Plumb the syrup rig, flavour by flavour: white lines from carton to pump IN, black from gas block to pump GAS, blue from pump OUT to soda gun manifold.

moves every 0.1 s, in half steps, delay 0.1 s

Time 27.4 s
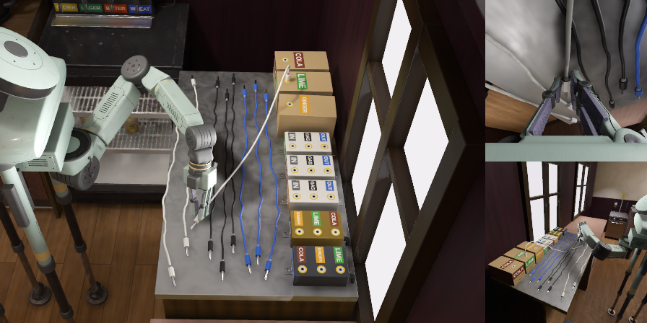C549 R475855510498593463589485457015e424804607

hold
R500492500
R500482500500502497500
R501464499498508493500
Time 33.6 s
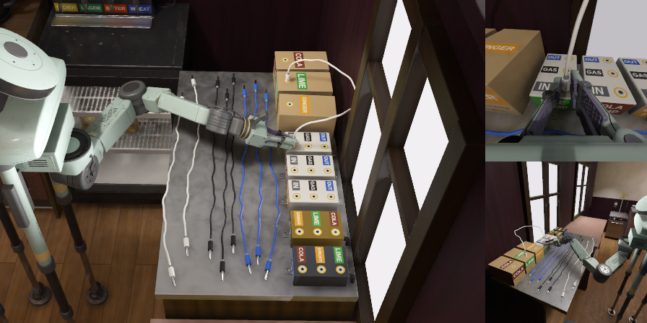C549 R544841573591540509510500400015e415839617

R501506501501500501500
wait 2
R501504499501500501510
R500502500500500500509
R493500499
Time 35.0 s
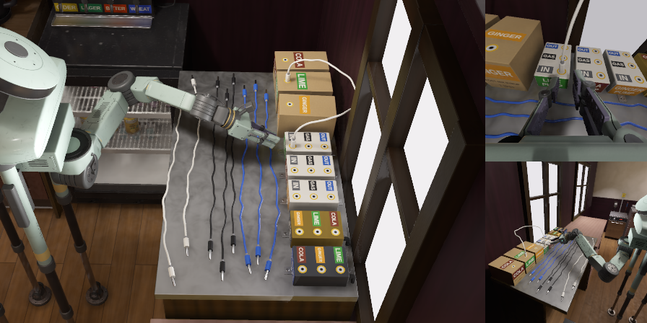C549 R528834570584554502508491401024e407831619

R458482466480500533503e514458491
R458484460480498533500
R459486456480496533500
R460492452483494533500
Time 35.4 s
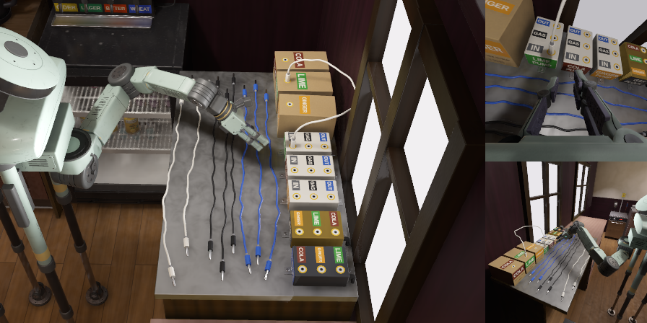C549 R518830562569572493513479403027e409821618

R462496450484490534500
R462498445484488534500
R463502446484488532500
R463504443484484532500
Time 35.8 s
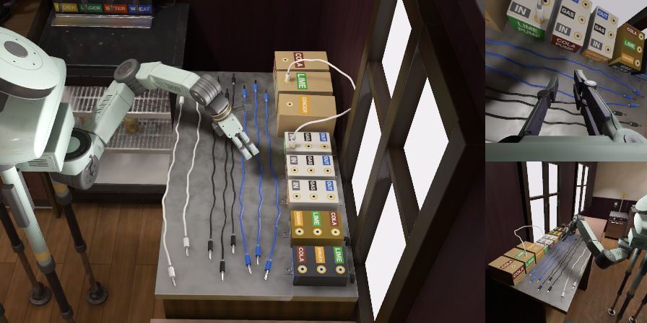C549 R510829551550586488526472408027e416814614

R464504442484482532500
R467506442485482530500
R469508440487480529500
R470510441488478527500
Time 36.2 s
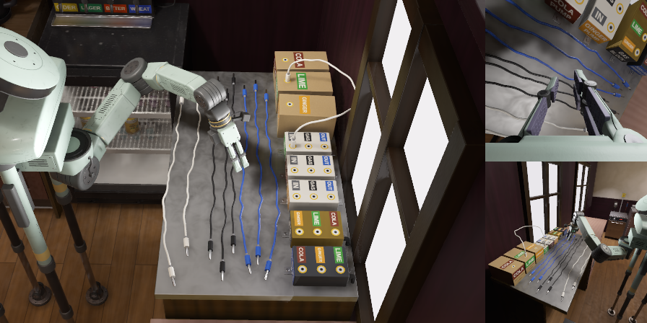C549 R502830538531594483546470416027e423808608

R471510443487476526500
R473512441485474524500
R476512444487472523500
R476512447486472520500
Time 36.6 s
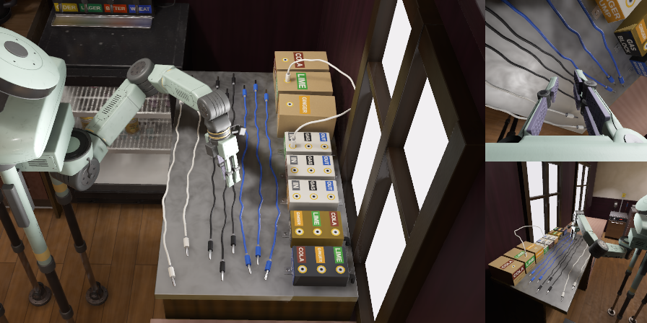C549 R496833525517596478566473430027e429805603

R477512445488472519500
R479512447486472517500
R479512447485470516500e514504491
R480514448485468513500
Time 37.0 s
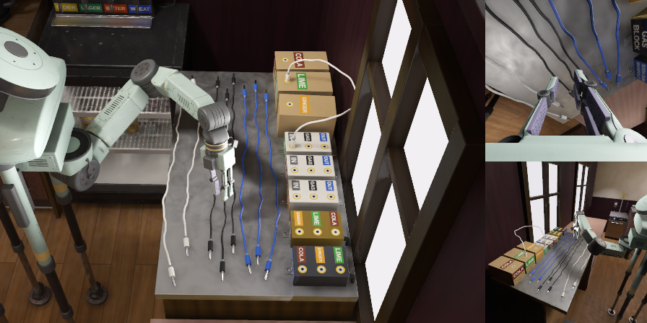C549 R491835513509595471583477449027e433803600

R482514450485468513500
R484514452485470510500
R486514451483468509500
R486514451485468508500
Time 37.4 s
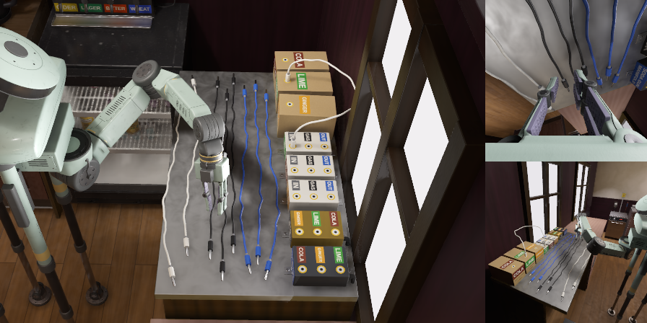C549 R487839502508592463594480473027e434803599

R486516451485468508500
R487518452485472505500
R487518455485474505500
R492514465489482503500
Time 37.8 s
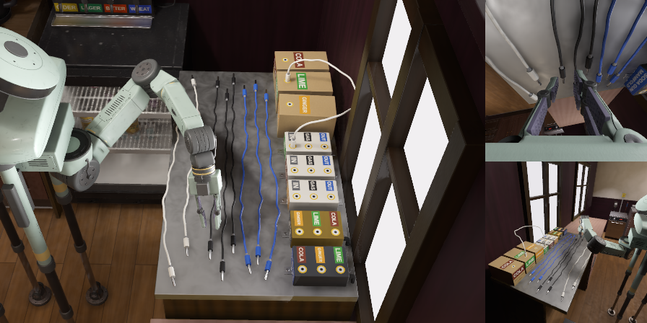C549 R484842491513588455599484497027e434801598

R494508475493488502500e504500496
R497504489
R500502497
hold
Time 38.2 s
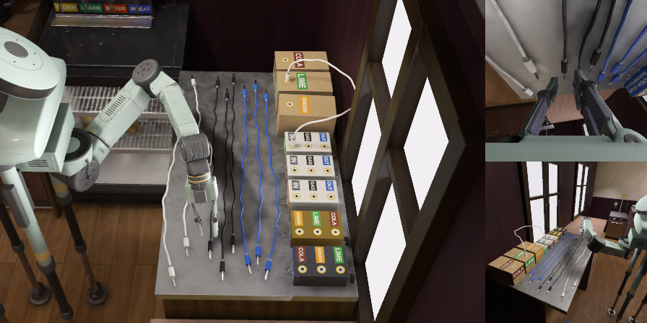C549 R483844487516587453599485506027e434801597

hold
R500508500500502500500
R503520500500504500500
R504534498499506499500
R504542498499506499500
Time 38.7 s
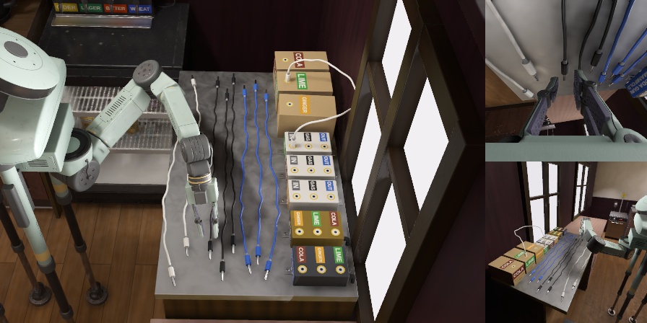C549 R483846487515587452599485504027e435802597

R504540498
R501532499500502500500
R500520500
R500508500
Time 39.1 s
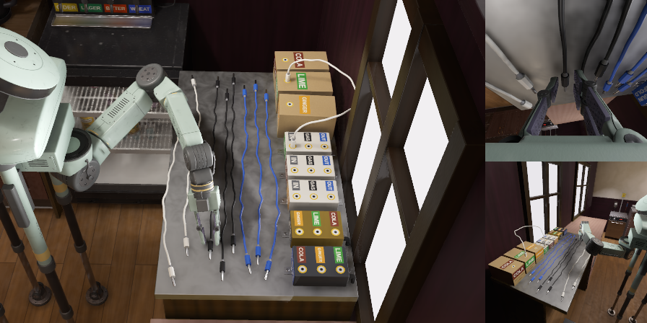C549 R484855486514586451599484501027e437806598

R500504500
hold
R500500500500502500473
hold
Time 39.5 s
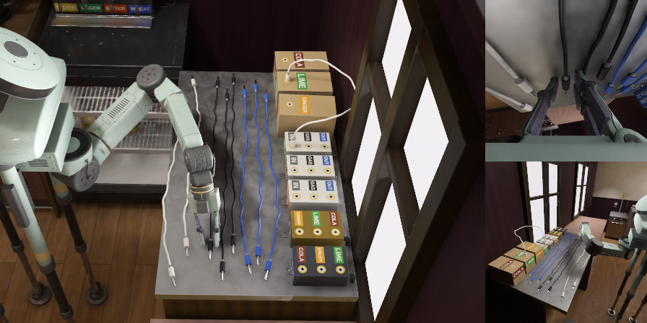C549 R484856486514586451599484501027e437806598

R500500500500500500500
hold
hold
hold
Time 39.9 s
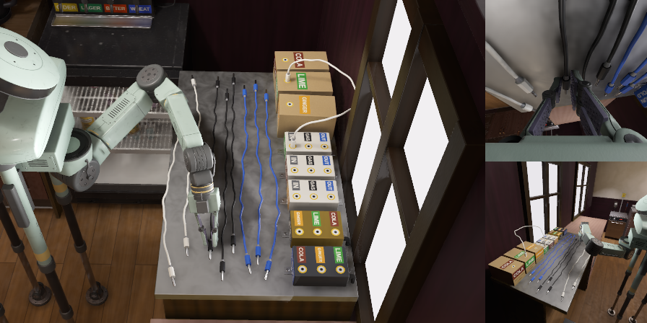C549 R484856486514586451599484500015e437806598

hold
hold
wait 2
R500494500501500499500
R499488499504502498500
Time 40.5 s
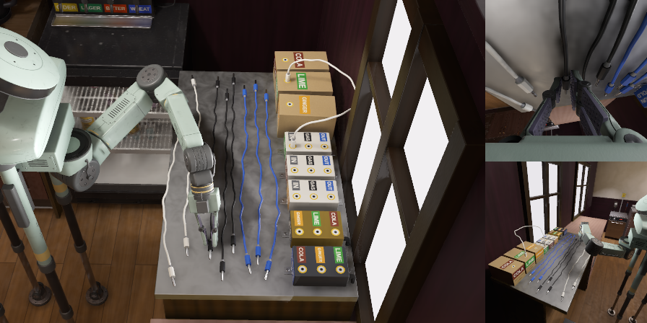C549 R484856486514586451599484500015e437806598

R499476499507504496500
R499466499513508493500
R499460499521512489500e508462474
R503458497525514485500e519470465
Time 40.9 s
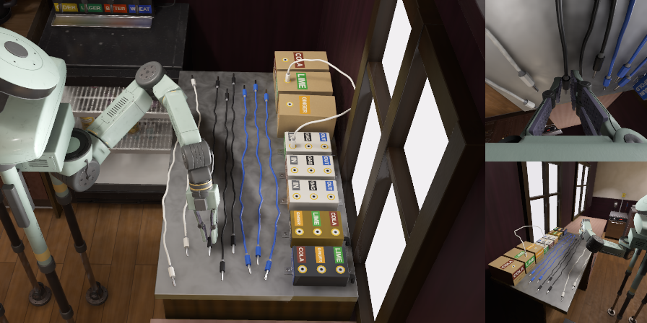C549 R484850486516589457598480495015e437802596

R508458494526516484500e533488459
R514458494529516484500e541498454
R521462492529516484500e547504448
R527464489529516484500e547506445
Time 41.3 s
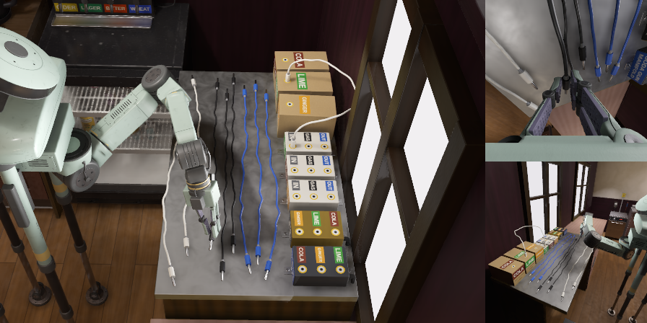C549 R486839485524594476592471476015e446798584

R531468491529516484500e539498444
R534470491531516482500e535496442
R535474489529516481500e530494445
R538476489529518481500e520482447
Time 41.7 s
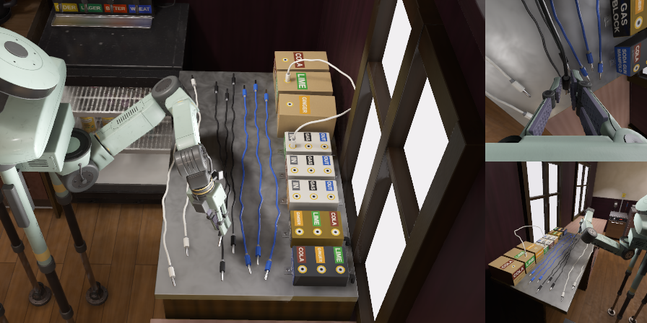C549 R493833483532594491586467460015e452798575

R539478490529516484500
R539480490528516482500
R542482490528516482500e510488457
R544484492528516482500e517502456
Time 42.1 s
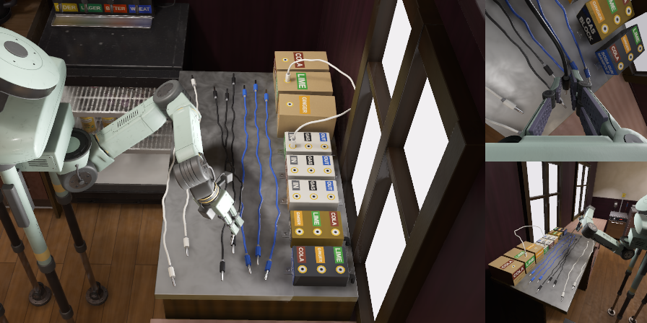C549 R501829481544590507575467443015e455793564

R544488492528516482500e513498460
R542490493528516482500
R542490493529516484500
R545494493526516484500e509500470
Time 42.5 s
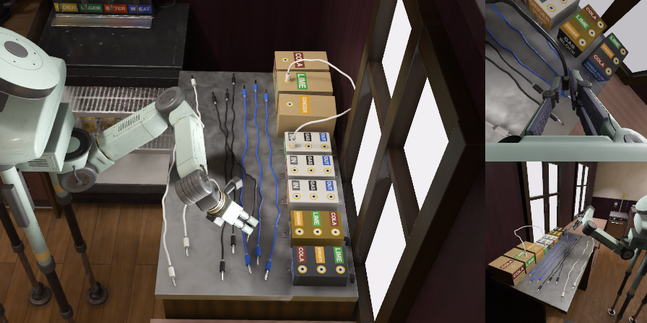C549 R511826479556581519564473428015e457792555

R545496493528518482500e515516476
R547500494528518482500e509510479
R545502496529518484500e504500482
R544504497529516484500e508508486
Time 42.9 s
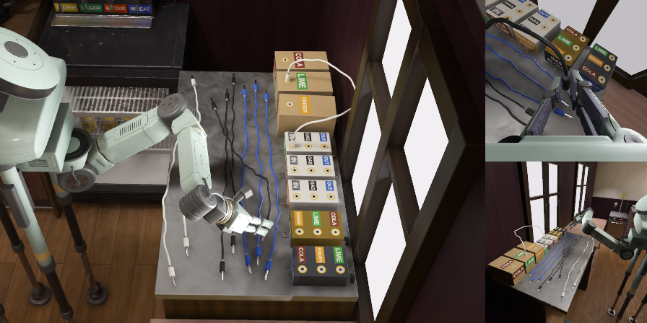C549 R522826478569566528549485414015e459793548

R544510500526516484500e513520493
R547516503526516484500e508518497
R554516510522514485500e509520503
R560512515517510488500e514534508
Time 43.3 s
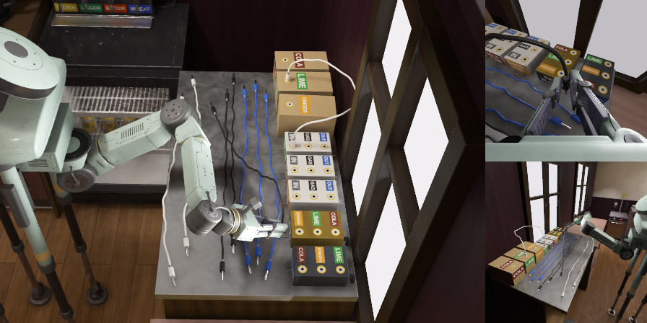C549 R531828478579553531539496408015e461796547

R571510523508506494500e514536511
R582508530504504498500
R579504530501502499500
R567504528
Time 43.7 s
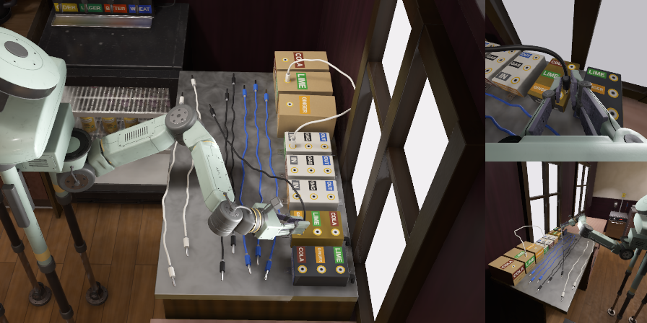C549 R547830484582549531535501406015e464802548

R552504521
R532502513
R514498505
hold
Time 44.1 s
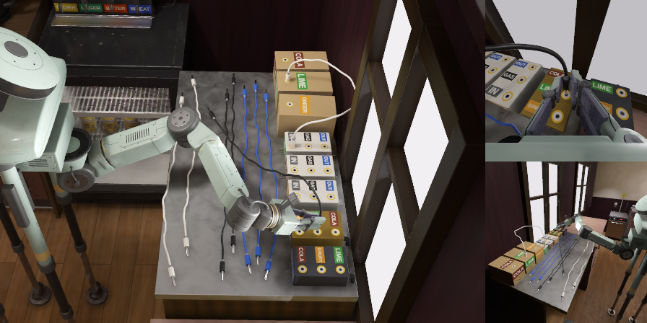C549 R557831487582548531535500406015e465805548

R500500500
hold
hold
hold
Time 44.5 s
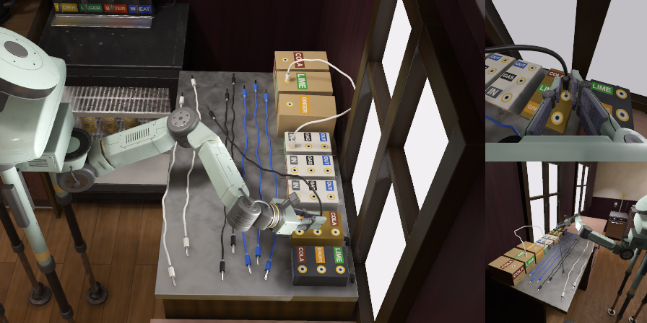C549 R557831488582548531535500406015e465805548

hold
hold
R499506499
R499512499
R500518500501500501500
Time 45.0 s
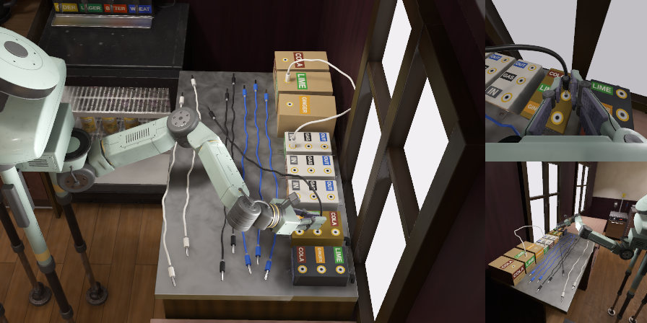C549 R557831487582548531535500406015e465805548

R500522500
R500526500
R500530500499500501500
R501536501499500504500
